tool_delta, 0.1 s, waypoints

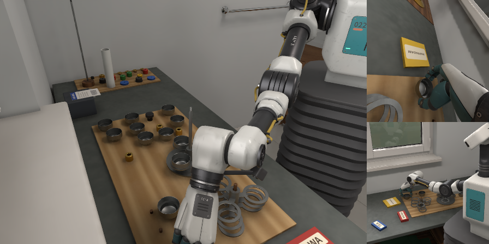R 24 501 311, -19 98 2, -11 0 -99, 59, tips 16 10 124, 24 84 126, 6 84 126, -10 40 66, -22 39 59. Base. Camera 1320, 0 52 85, 100 0 0

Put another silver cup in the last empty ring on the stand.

R500500499500501500489t499504500i499495500m500495500r500499500l501500500 B500500500
